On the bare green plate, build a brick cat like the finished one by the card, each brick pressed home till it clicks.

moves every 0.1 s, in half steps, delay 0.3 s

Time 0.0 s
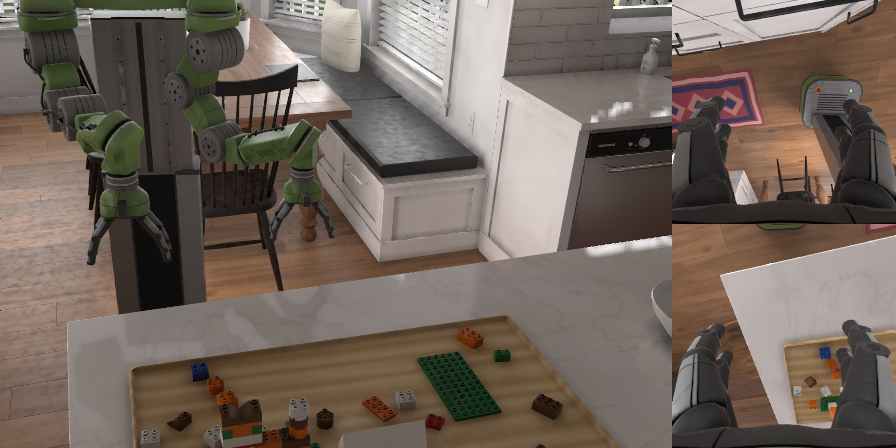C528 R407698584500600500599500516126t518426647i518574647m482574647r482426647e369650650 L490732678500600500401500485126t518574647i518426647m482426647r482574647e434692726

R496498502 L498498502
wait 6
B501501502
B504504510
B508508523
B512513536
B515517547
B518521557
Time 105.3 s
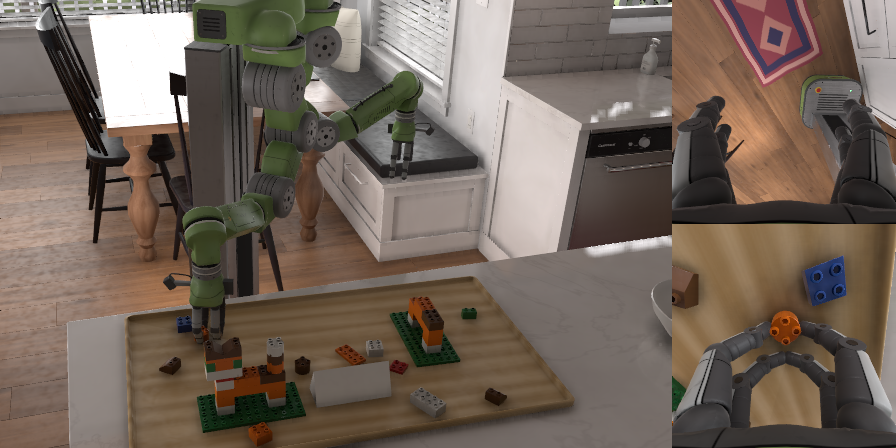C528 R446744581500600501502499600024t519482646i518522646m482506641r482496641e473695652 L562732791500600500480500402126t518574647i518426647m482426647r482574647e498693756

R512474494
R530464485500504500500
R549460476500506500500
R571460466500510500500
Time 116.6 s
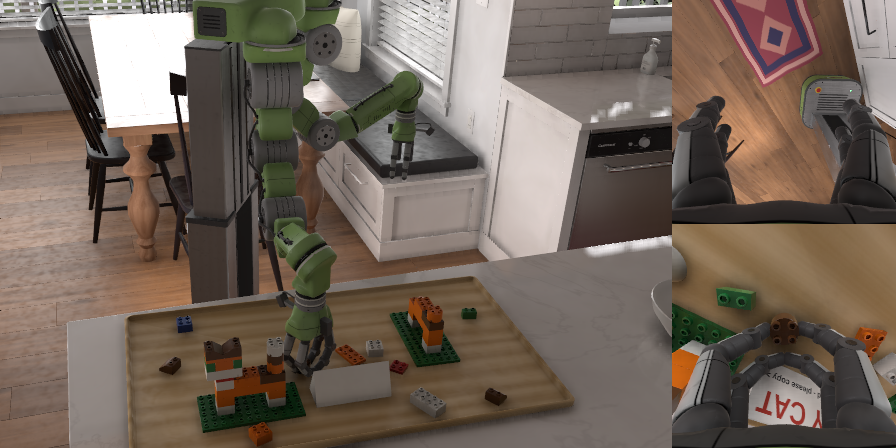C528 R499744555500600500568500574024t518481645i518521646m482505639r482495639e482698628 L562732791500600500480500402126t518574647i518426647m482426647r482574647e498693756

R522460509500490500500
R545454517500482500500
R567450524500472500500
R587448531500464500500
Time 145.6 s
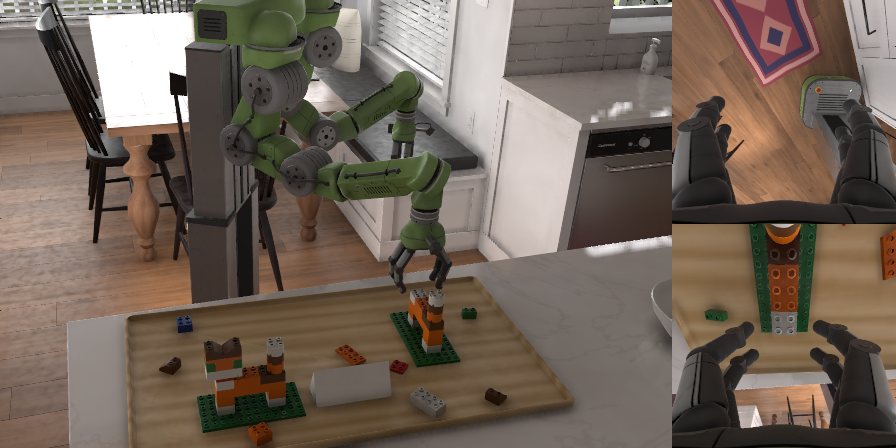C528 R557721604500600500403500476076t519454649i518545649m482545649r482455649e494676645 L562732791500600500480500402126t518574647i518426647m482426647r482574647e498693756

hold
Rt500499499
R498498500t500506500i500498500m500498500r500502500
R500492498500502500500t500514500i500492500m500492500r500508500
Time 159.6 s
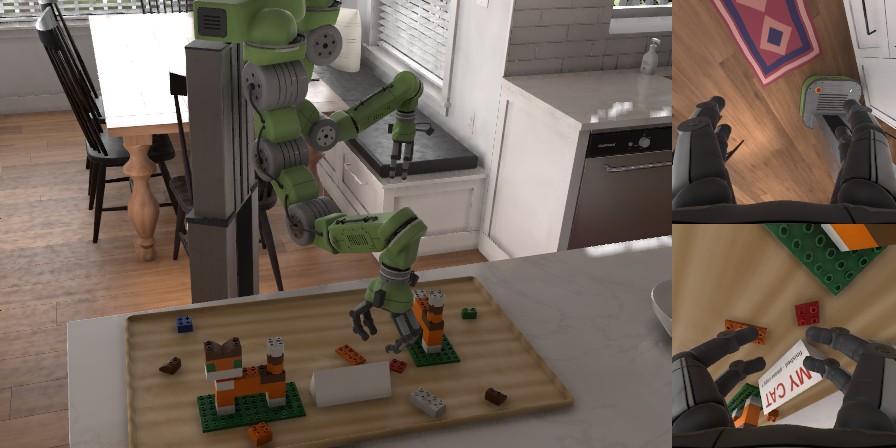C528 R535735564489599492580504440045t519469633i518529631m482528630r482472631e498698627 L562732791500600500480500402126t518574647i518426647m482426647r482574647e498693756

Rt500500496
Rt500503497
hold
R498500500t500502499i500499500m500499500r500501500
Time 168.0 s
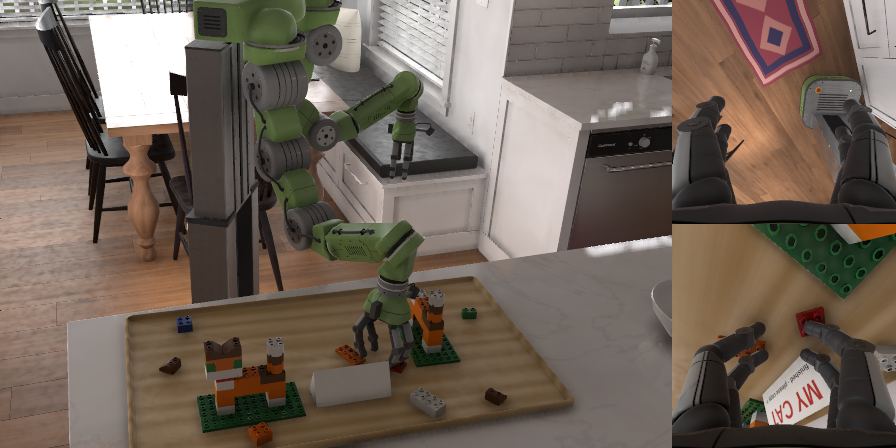C528 R535742565490599492574502433042t519472647i518531647m482528646r482472646e496702628 L562732791500600500480500402126t518574647i518426647m482426647r482574647e498693756

R498468500i500499500
R498470502
R498478502
hold
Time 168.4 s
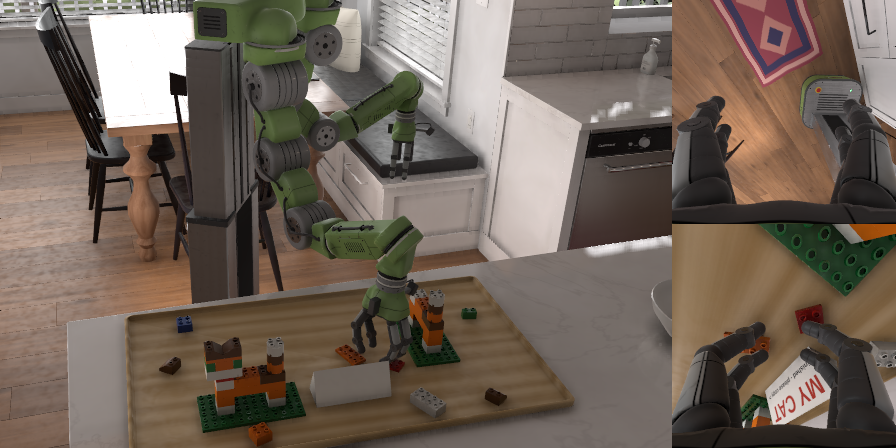C528 R534739565490599493574503433039t519472647i518527647m482528646r482472646e497701628 L562732791500600500480500402126t518574647i518426647m482426647r482574647e498693756

R498496502
hold
hold
Ri500501500
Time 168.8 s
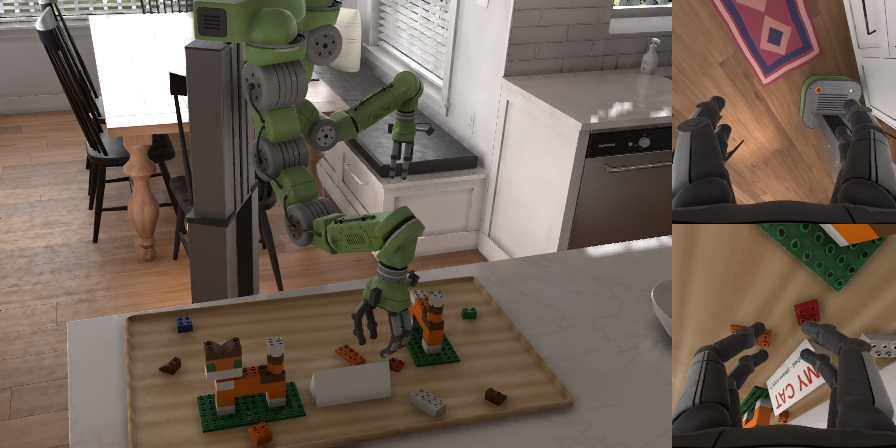C528 R534735565489599493574503433039t519472647i518527647m482528646r482472646e497699628 L562732791500600500480500402126t518574647i518426647m482426647r482574647e498693756

Rt500493502i500507502m500507502r500493502
Rt500479504i500522503m500522504r500478504
Rt500465502i500536501m500536502r500464502
Rt500465499i500538498m500538498r500462498
Rt500473496i500527496m500527496r500473496
Rt500487497i500514497
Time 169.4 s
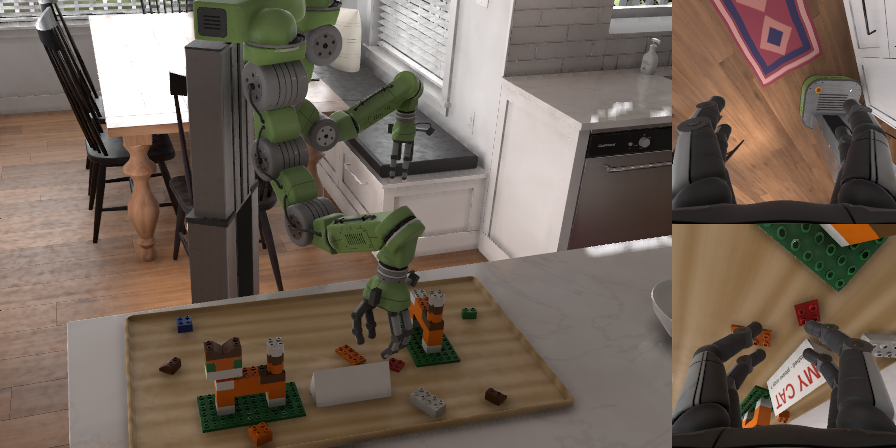C528 R534735565489599493574503433055t519464649i518535649m482535649r482465649e497699628 L562732791500600500480500402126t518574647i518426647m482426647r482574647e498693756

hold
hold
hold
Rt500505500i500497500m500497500r500503500
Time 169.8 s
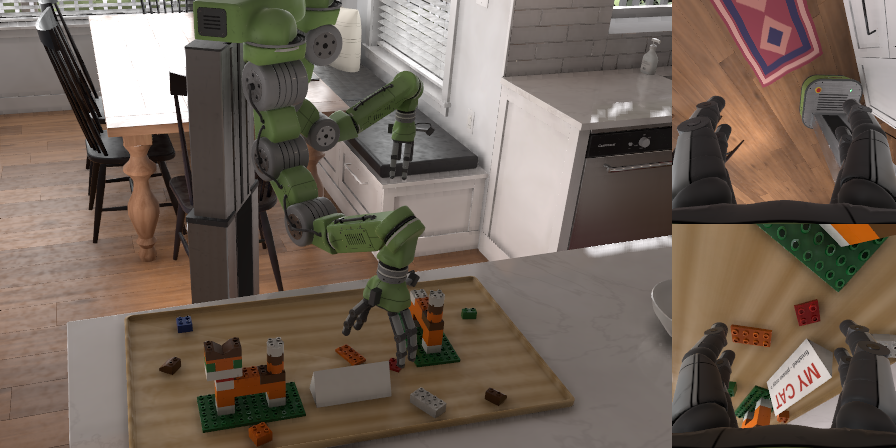C528 R534735565489599493574503433126t519427647i518572647m482572647r482428647e497699628 L562732791500600500480500402126t518574647i518426647m482426647r482574647e498693756

Rt500511500i500491500m500492500r500508500
Rt500511500i500488500m500488500r500512500
Rt500509500i500489500m500489500r500511500
Rt500506500i500489500m500489500r500511500
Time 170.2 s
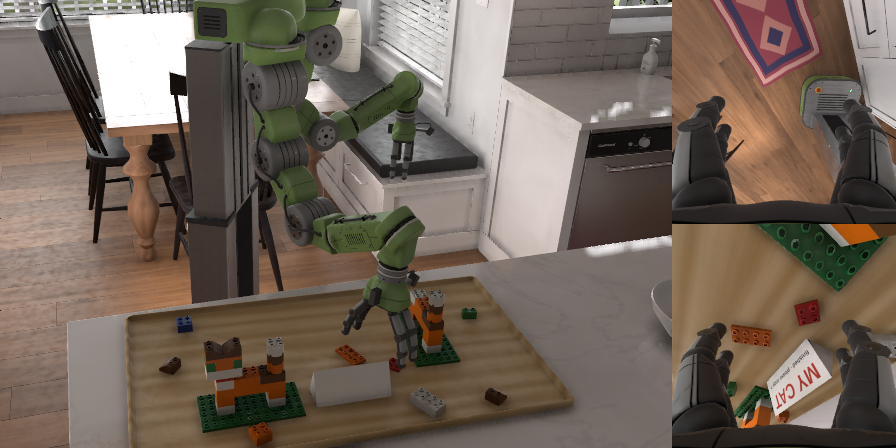C528 R534735565489599493574503433126t519429647i518572647m482572647r482428647e497699628 L562732791500600500480500402126t518574647i518426647m482426647r482574647e498693756

Rt500505500i500489500m500489500r500511500
Rt500505500i500489500m500489500r500511500
Rt500506500i500489500m500489500r500511500
Rt500507499i500489496m500489496r500511496
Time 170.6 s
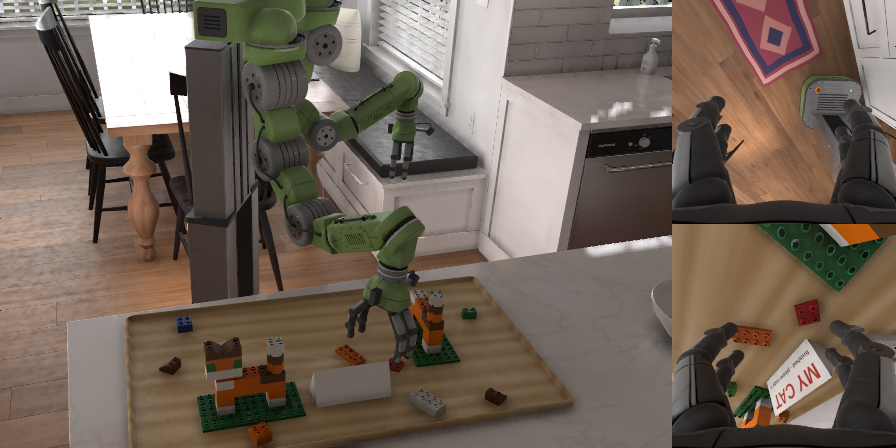C528 R534735565489599493574503433100t519441647i518558647m482558647r482442647e497699628 L562732791500600500480500402126t518574647i518426647m482426647r482574647e498693756

Rt500508500i500489492m500489492r500511492
Rt500508499i500488486m500488486r500512486
Rt500509496i500488487m500488487r500512487
Rt500509492i500491491m500491491r500509491
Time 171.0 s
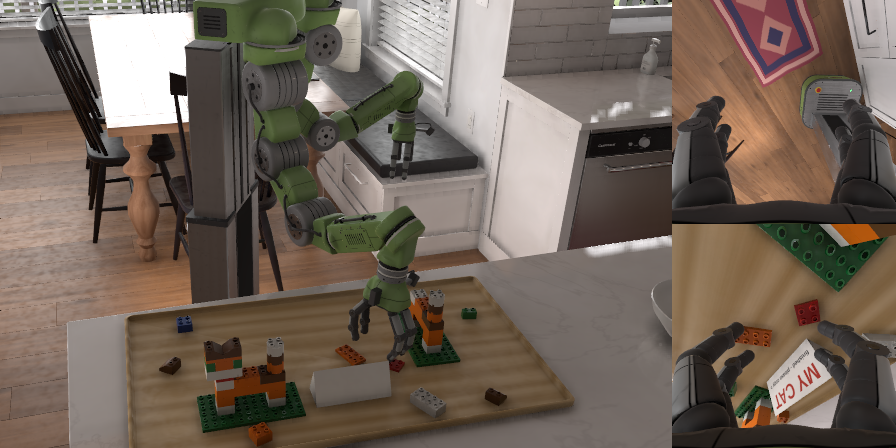C528 R534735565489599493574503433078t519449647i518543645m482543645r482457645e497699628 L562732791500600500480500402126t518574647i518426647m482426647r482574647e498693756

Rt500509489i500497496m500497496r500503496
Rt500512488i500498499m500498499r500502499
Rt500510493
Rt500507501i500490497m500490497r500511497
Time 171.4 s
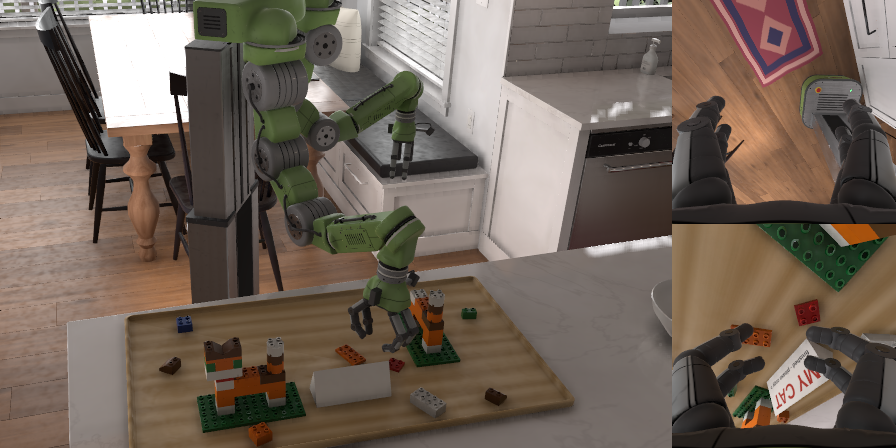C528 R534735565489599493574503433053t519461641i518529631m482529631r482470631e497699628 L562732791500600500480500402126t518574647i518426647m482426647r482574647e498693756

Rt500494505i500499500m500499500r500501500
Rt500497499
Rt500501495
hold
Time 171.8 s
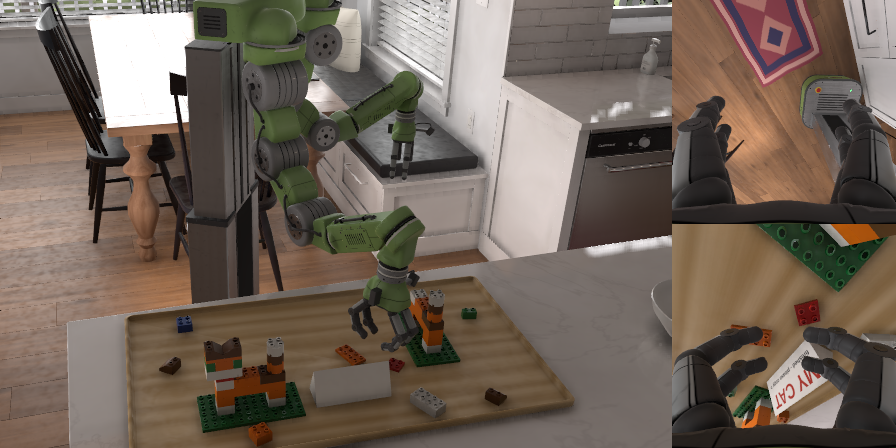C528 R534735565489599493574503433037t519472635i518525629m482525629r482476629e497699628 L562732791500600500480500402126t518574647i518426647m482426647r482574647e498693756

Rt500503497
Rt500502499
R500502498502498498500e500494498
R504506496502494498500e500492494
R512510490504486496500e504494488
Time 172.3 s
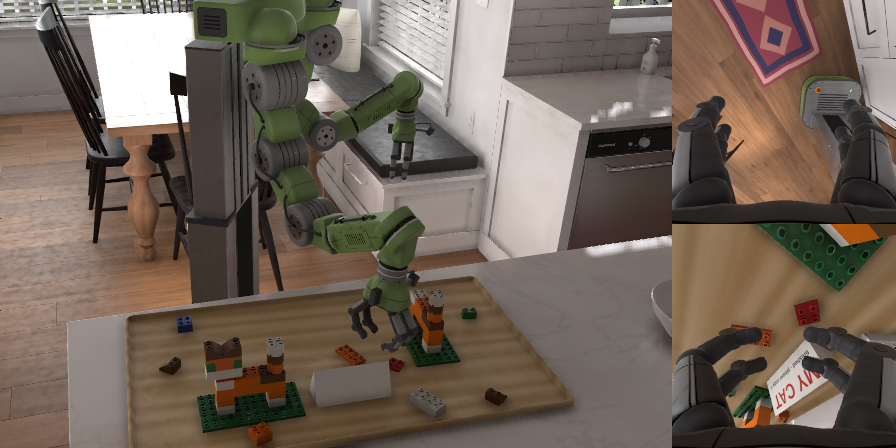C528 R534735565489599493574503433040t519471631i518527630m482527630r482473630e497699628 L562732791500600500480500402126t518574647i518426647m482426647r482574647e498693756

R519514483508478492500e507496480
R523514477508472488500e507494474
R523514477508472488500e507492478
R517512483506480492500
